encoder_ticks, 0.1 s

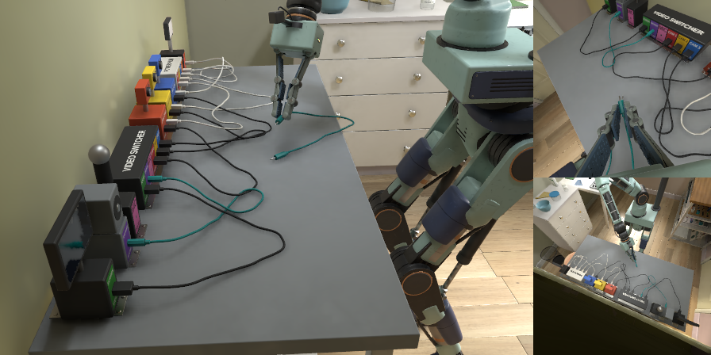R joints 56 49 63 130 -44 14 -30, 458 123 895, 23 51 -83, 90 -44 -2, 10. Torso joints 360. Base. Camera 516 1093 1313, -2 -86 -51, -100 3 -2
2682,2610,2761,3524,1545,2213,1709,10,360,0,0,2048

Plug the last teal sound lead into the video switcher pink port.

2547,2521,2656,3517,1587,2107,1839,0,360,0,0,2048
